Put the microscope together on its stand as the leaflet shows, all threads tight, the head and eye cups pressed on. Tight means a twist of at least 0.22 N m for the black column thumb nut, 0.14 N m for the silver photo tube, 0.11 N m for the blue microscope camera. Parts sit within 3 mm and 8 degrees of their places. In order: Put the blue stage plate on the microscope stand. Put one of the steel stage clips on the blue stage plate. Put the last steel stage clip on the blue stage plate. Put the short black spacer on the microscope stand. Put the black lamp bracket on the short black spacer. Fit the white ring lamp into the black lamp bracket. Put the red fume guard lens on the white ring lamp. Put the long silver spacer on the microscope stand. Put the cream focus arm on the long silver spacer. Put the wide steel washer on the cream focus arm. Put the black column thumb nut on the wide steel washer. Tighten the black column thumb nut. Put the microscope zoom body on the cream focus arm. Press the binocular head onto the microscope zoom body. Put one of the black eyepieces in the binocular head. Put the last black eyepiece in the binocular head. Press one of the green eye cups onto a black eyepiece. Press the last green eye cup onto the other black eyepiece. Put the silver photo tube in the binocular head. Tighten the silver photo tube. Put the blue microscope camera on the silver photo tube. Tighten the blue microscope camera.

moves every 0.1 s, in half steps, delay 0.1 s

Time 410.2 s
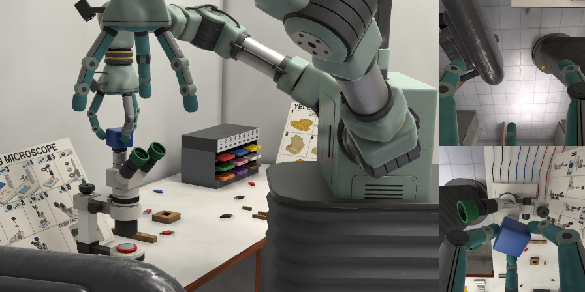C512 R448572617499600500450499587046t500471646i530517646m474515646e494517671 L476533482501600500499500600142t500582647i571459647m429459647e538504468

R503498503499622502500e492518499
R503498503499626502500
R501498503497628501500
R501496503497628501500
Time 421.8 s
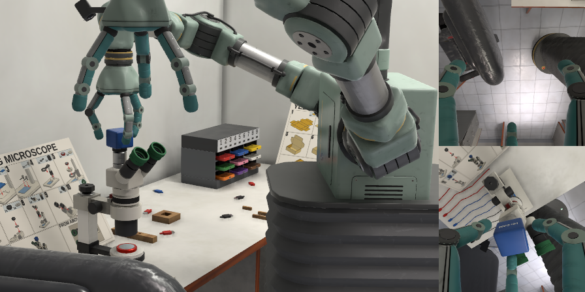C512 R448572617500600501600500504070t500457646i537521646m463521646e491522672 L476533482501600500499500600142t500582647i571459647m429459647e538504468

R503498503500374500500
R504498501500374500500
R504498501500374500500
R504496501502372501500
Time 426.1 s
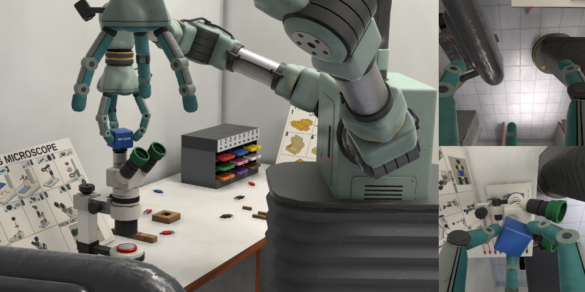C512 R448573617499600500537501407045t500473646i530517646m474515647e490526673 L475533482501600500499500600142t500582647i571459647m429459647e538504468

R504496501500628500500
R504496501497626501500
R504496501497626501500
R504498501497626501500
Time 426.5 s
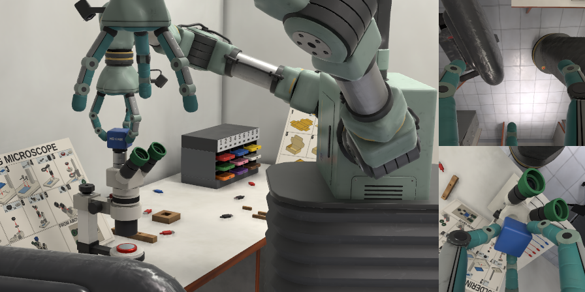C512 R448573617499600501461500408045t500473646i530516646m474515647e489530672 L476533482501600500499500600142t500582647i571459647m429459647e538504468

R504496501500604500500
R504496501500562500500i492499499m508496498
hold
hold
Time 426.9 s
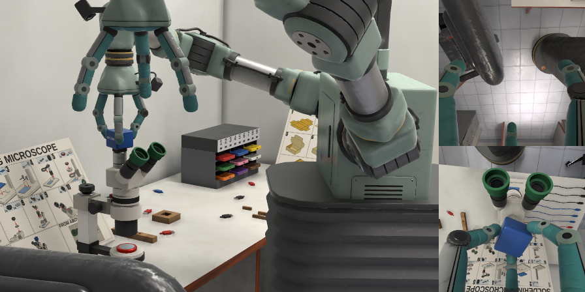C512 R448573617500600501418500443045t500473646i530517646m474515647e488533672 L476533482501600500499500600142t500582647i571459647m429459647e538504468

hold
Rt500504499i495498499m507497498
Rt500501500i498499500m502499500
R500498500t500499500i501500500m499500500
R500498500500492500500t500498500i502501500m498501500
R499500502500456500500t500497500i503502500m497502500
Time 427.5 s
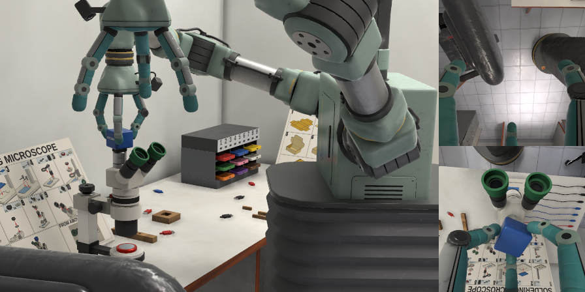C512 R448572617499600501417500444047t500472647i530517647m472515647e488533672 L476533482501600500499500600142t500582647i571459647m429459647e538504468

R501498503500414500500t500496500i504503500m497503500
R501498503500386500500t500485499i509506500m490507499
R504498501500376500500t500487500i507504500m490508499
R504498501502374501500t500491500i503501500
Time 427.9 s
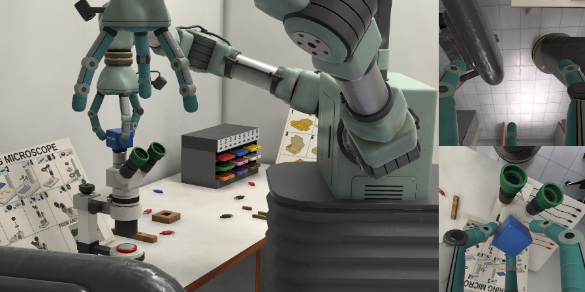C512 R448573617499600500448500415059t500466647i535520647m467517647e488531672 L476533482501600500499500600142t500582647i571459647m429459647e538504468

R504498501502374501500t500498500m498502500
R504496501502374501500m502499500
R504498501501374498500
R503498503501372498500i499500500
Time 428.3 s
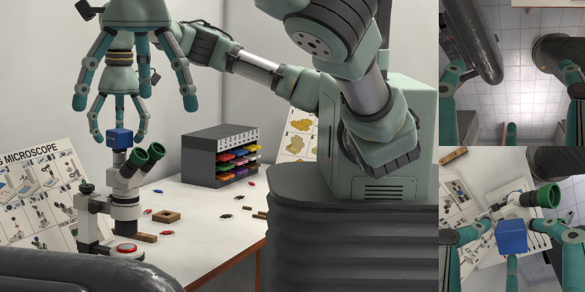C512 R448573617499600501523501403072t500457647i538522647m461523647e490527672 L476533482501600500499500600142t500582647i571459647m429459647e538504468

R501498503501372498500
R501498503500374500500
R503498503500374500500
R503498503500374500500
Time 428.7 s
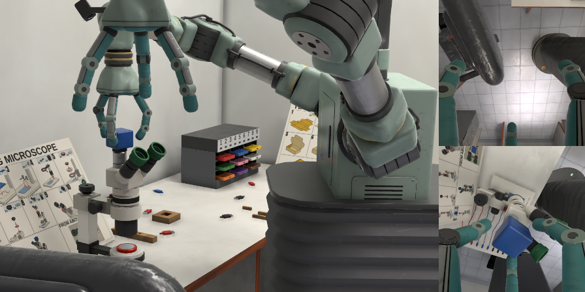C512 R448573617500600501585501448071t500457647i538522647m463522647e491524672 L476533482501600500499500600142t500582647i571459647m429459647e538504468

R503498503502374501500
R502496501502374501500e500494494
R502496501502374501500
R504498501501372498500
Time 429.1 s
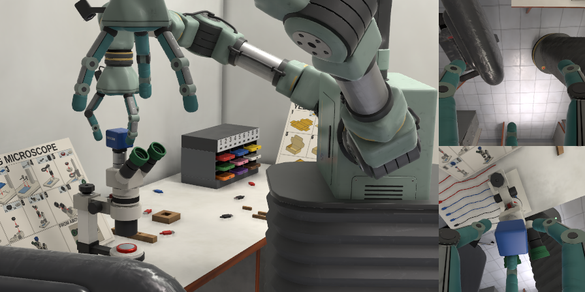C512 R448573617499600501597501523071t500457647i537522647m463522647e492521672 L476533482501600500499500600142t500582647i571459647m429459647e538504468

R504498501501372498500
R504498501500374500500
R501496503500374500500
R503498503500374500500
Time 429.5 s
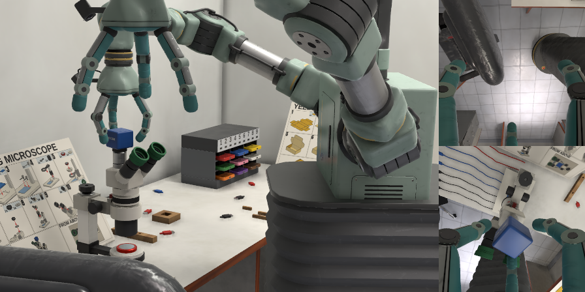C512 R448573616499600501552500585071t500457647i537522647m463522647e492519671 L476533482501600500499500600142t500582647i571459647m429459647e538504468

R503498503500374500500
R503498503500374500500
R503498503502380501500t500504500i496498500m504498500
R501498503502416501500t500505500i495497500m504497500
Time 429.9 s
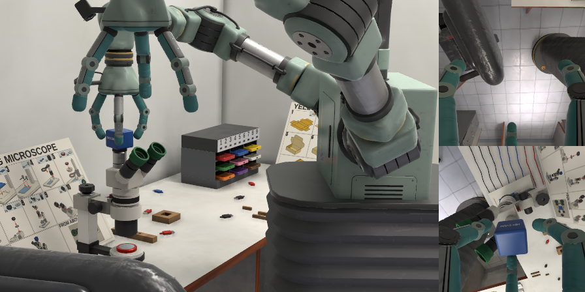C512 R448573617499600500477500597071t500457647i537522647m463522647e493518671 L476533482501600500499500600142t500582647i571459647m429459647e538504468

Rt500505500m504497500
Rt500501500i499499500m501499500
R504498501t500504499i494497499m506497499
Rt500502500i498499500m503499500
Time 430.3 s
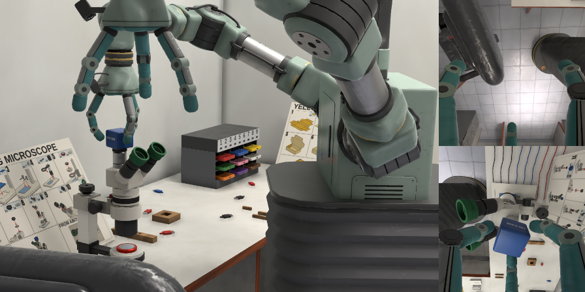C512 R448573617499600501443499582061t500462647i533519647m466519647e494517671 L476533482501600500499500600142t500582647i571459647m429459647e538504468

Rt500504499i495497499m504498499
Rt500505499i493496498m505497498
hold
Rt500504499i492495498m505497499
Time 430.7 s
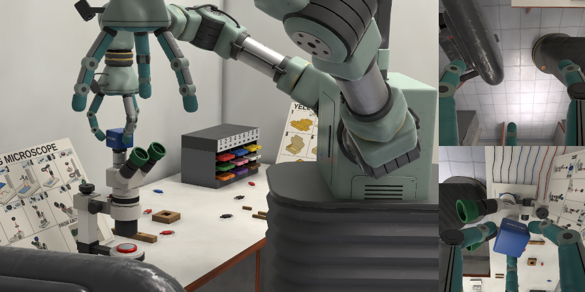C512 R448573617499600501444499583053t500466646i531518647m471517646e494517671 L476533482501600500499500600142t500582647i571459647m429459647e538504468

Rt500503500m505497500
hold
R504496501498522499500
R504498501498564499500m504498499
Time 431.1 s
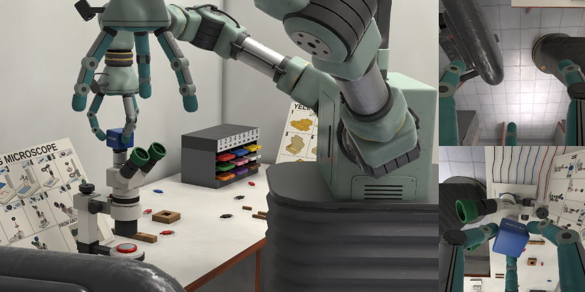C512 R448573617499600501444499583049t500469646i530516646m472515646e494517671 L476533482501600500499500600142t500582647i571459647m429459647e538504468

R504498501498602499500i492497498
R504498501500622500500
R504498501499626502500
R504498501499626502500
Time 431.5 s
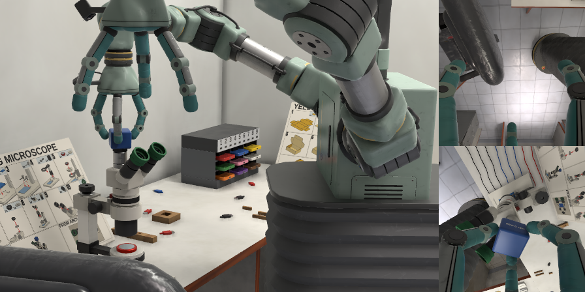C512 R448573617499600501501499600049t500469646i530516646m472515646e493518671 L476533482501600500499500600142t500582647i571459647m429459647e538504468

R504498501499626502500e493518502
R504498501497628501500
R502498501497628501500
R502498501497628501500
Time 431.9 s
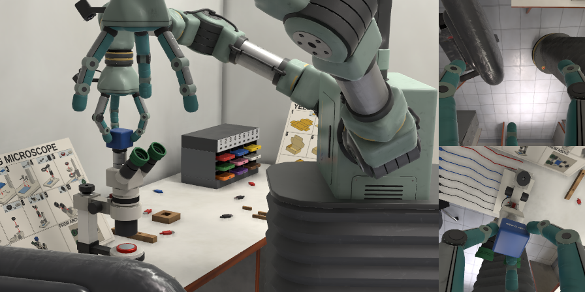C512 R448573617499600501572500570048t500469646i530516646m472515646e492520672 L476533482501600500499500600142t500582647i571459647m429459647e538504468

R502498501499626502500
R502498501500626500500
R502498501500626500500m505498498
R502496501499628502500
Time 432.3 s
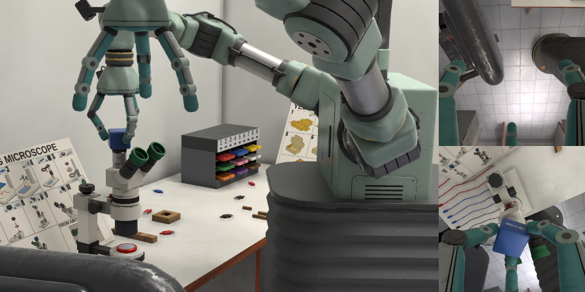C512 R448573617499600501600501499048t500469646i530516646m472515646e492522672 L476533482501600500499500600142t500582647i571459647m429459647e538504468

R502496501499628502500
R501496503499626502500
R501498503497626501500
R501496503497626501500i492498498e490524498
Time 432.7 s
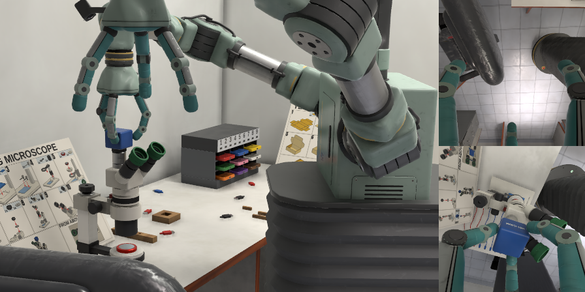C512 R448573617499600501570501429048t500469646i530516646m473515645e491524672 L476533482501600500499500600142t500582647i571459647m429459647e538504468

R501496503499628502500
R500496504499628502500
R499496504499604502500
R500496504499562502500
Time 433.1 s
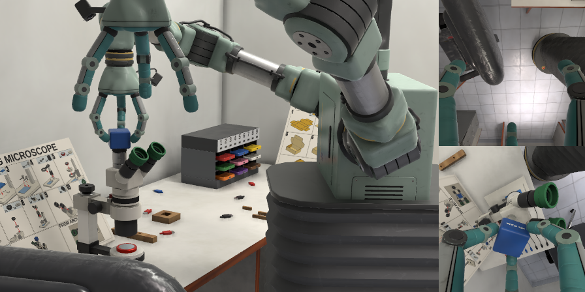C512 R448573616499600501499501400048t500469646i530517646m473516646e489528672 L476533482501600500499500600142t500582647i571459647m429459647e538504468

R500496504
hold
Rm504497499
Ri491499498
R500496504500514500500
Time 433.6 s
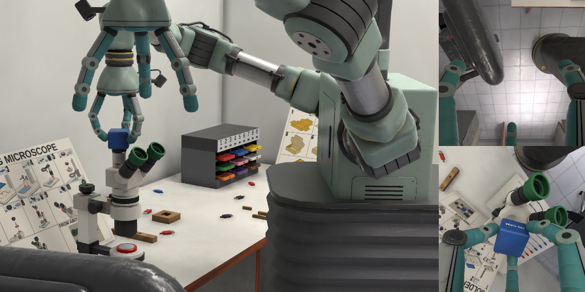C512 R448573617499600501481501402049t500469646i530516646m473516646e489529672 L476533482501600500499500600142t500582647i571459647m429459647e538504468

R500496504499542502500
R500496504499550502500
R500498504499536502500i491500498
hold
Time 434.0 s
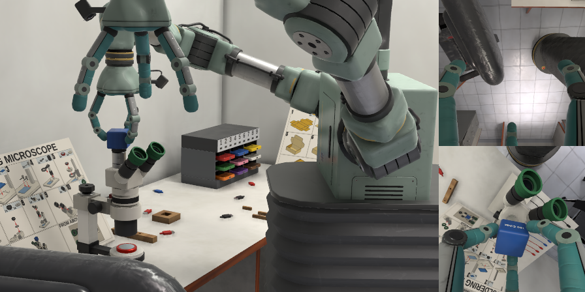C512 R448573617499600501461500408049t500469646i531515646m473517646e489530672 L476533482501600500499500600142t500582647i571459647m429459647e538504468

Ri490501498m504496498
hold
hold
R499496504500528500500t500503499i487501497m505494498
R499496504498552499500
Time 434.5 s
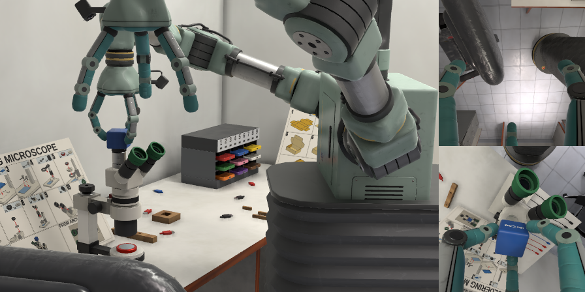C512 R448573617499600501458500409049t500469646i531515646m473517645e489530672 L476533482501600500499500600142t500582647i571459647m429459647e538504468

R499496504499550502500
R500498504
hold
Rt500506499i493494499m505496499
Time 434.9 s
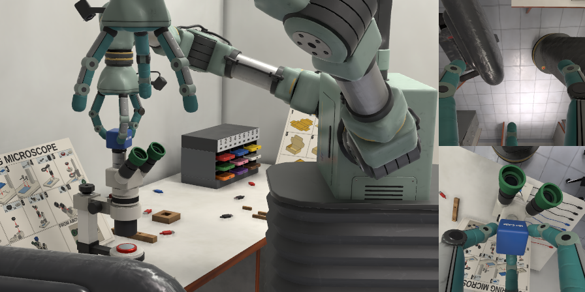C512 R448573617499600501437500422045t500469646i524520645m475514645e488531672 L476533482501600500499500600142t500582647i571459647m429459647e538504468

Ri496492499
Rt500505499i497495499m503498499
Rt500502499i499499499m501499499
Rt500499500i500501500m499501500
R502498505t500498500i501502500m498501500
R500498506498492499500t500496500i502502500m497502500
R500498506500456500500t500495500i504502500m496502500
R500498504501416498500t500492500i510502500m491505501
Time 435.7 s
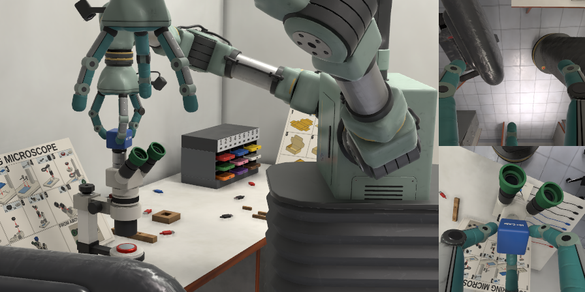C512 R448573617499600501438500422049t500467646i526522646m473515645e488531673 L476533482501600500499500600142t500582647i571459647m429459647e538504468

R503498503503386499500t500493500i511502500m492505501
R504498501501376498500i511500500m493504501
R504496501500372500500t500497500i508497500
R504496501500372500500i502497500
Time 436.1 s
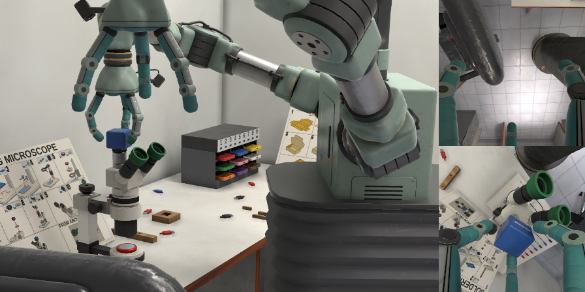C512 R447573617499600501492501400068t500459646i537524646m465520646e489528672 L476533482501600500499500600142t500582647i571459647m429459647e538504468

R503498503500374500500i499498500m499501500
R501498503500382500500t500504500i496499500m504498500
R502498501500418500500i496498500
R502496501500458500500t500504500i496498500
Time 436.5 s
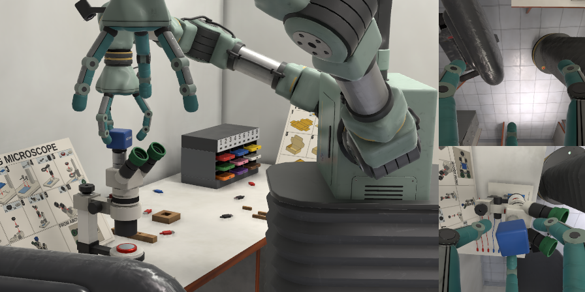C512 R447573617499600500565501424069t500458646i538522646m464521646e491525673 L476533482501600500499500600142t500582647i571459647m429459647e538504468

Rt500504500i496498500m503498500
Ri496498500
Ri496498500
Rt500502500i496498500m504498500
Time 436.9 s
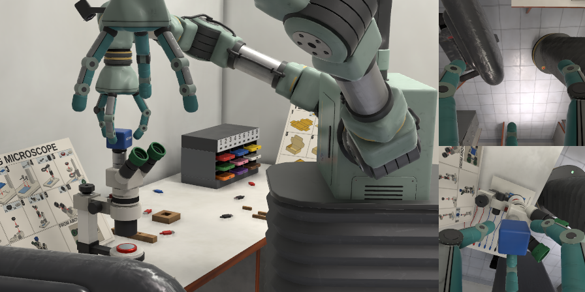C512 R447572617499600500578501437059t500464646i533519646m468518646e491524672 L476533482501600500499500600142t500582647i571459647m429459647e538504468

Rt500506499i492495498m508495498
Rt500506499i492495498m509495498
Rt500507499i491494498m508495498
Rt500505499i491494498m507496498
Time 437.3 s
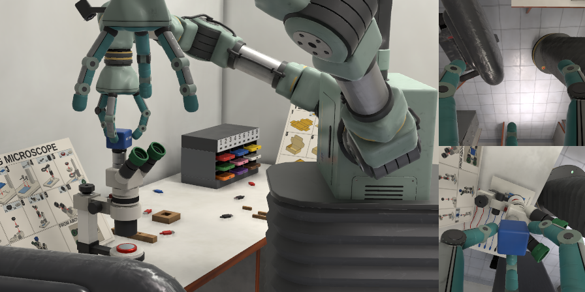C512 R448572617499600500577501437048t500469645i531518646m474515645e491524672 L476533482501600500499500600142t500582647i571459647m429459647e538504468

Ri491494498
R501498503500506500500
R501498503500536500500
R501500503499570502500e491518496
R501498503499596502500t500504499i492495498
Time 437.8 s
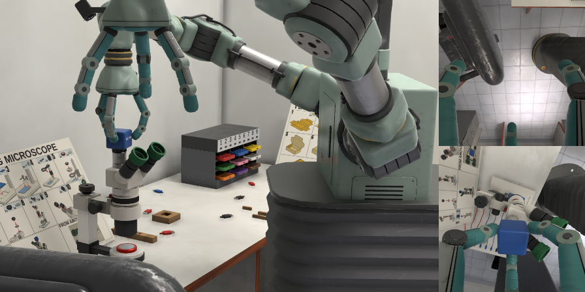C512 R447572617500600500573501432046t500470646i530517646m475515645e491524672 L476533482501600500499500600142t500582647i571459647m429459647e538504468

R505498504500598500500m503496499
R507498505498570499500i490496497m501498500
Ri487497497m499498500
R510500506500514500500i483499497m500497500
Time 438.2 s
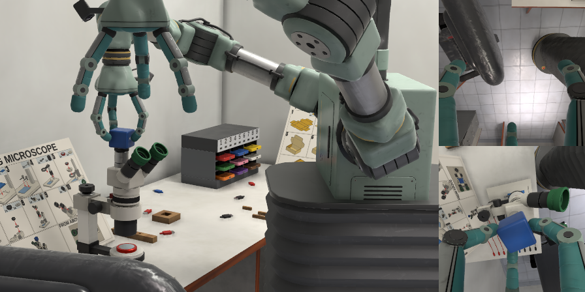C512 R446572617499600501529501404047t500471645i536515647m479514645e490527672 L475533482501600500499500600142t500582647i571459647m429459647e538504468

R511500504501506498500i484497497m503497499
hold
hold
hold
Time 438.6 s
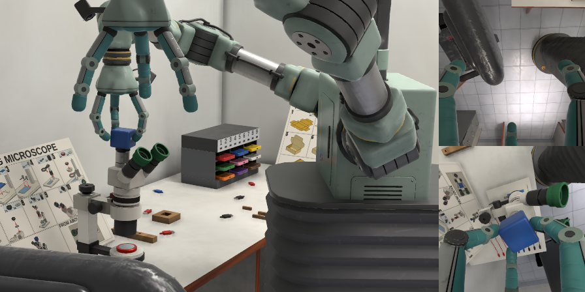C512 R447572617499600501525501403047t500473645i538516647m478512645e490527672 L475533482501600500499500600142t500582647i571459647m429459647e538504468

Ri484495497m503499499
Rt500497501i488497498m499501500
Rt500490502i495501499m491506502
R509496506t500491502m491506502
R507476505t500484501i503506499m485509501
R507446503t500486500i508508500m486509500
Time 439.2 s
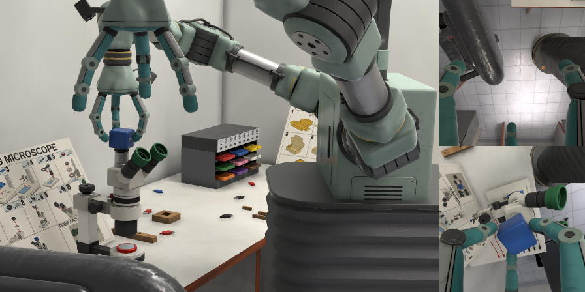C512 R447572617499600501524501403056t500465646i534517646m470517647e490527672 L476533482501600500499500600142t500582647i571459647m429459647e538504468

R522418509t500490500i507506500
R543402517m495503500
R564400529
R580408536m501499500
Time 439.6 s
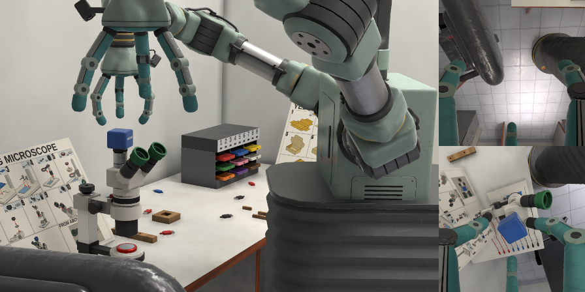C512 R450561618499600501523501403081t500452647i541523646m457525647e493519672 L475533482501600500499500600142t500582647i571459647m429459647e538504468

R600430546
R609452550
R605468550
R590474544
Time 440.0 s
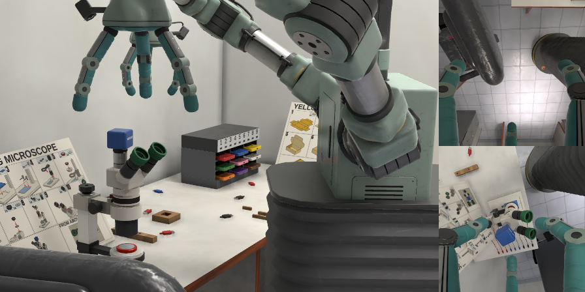C512 R466547626499600501523501403080t500452647i541524646m458524647e503511682 L476533482501600500499500600142t500582647i571459647m429459647e538504468

R570478536
R552484527
R531490514
hold
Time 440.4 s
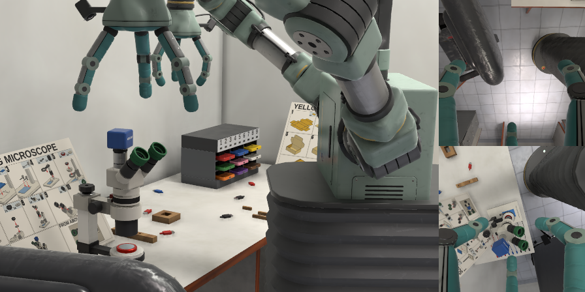C512 R480543632499600501523501403080t500452647i541524646m458524647e510509691 L476533482501600500499500600142t500582647i571459647m429459647e538504468

R506498502
hold
hold
hold
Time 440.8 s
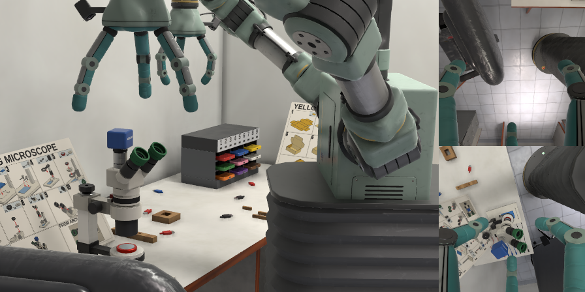C512 R481543633499600501523501403080t500452647i541524646m458524647e510509692 L475533482501600500499500600142t500582647i571459647m429459647e538504468

hold
hold
hold
hold
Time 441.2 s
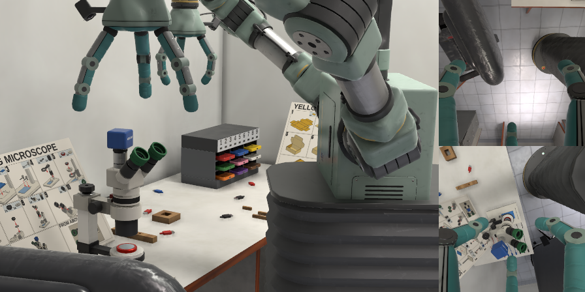C512 R481543633499600501523501403080t500452647i541524646m458524647e510509692 L476533482501600500499500600142t500582647i571459647m429459647e538504468

hold
hold
hold
hold
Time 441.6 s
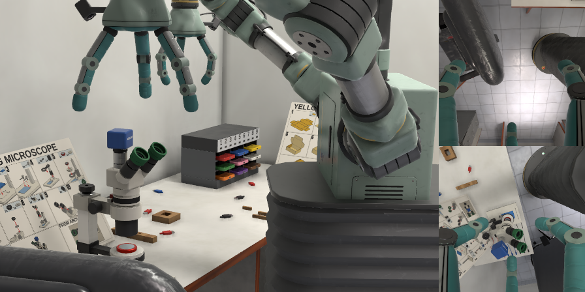C512 R481543633499600501523501403080t500452647i541524646m458524647e510509692 L476533482501600500499500600142t500582647i571459647m429459647e538504468

done
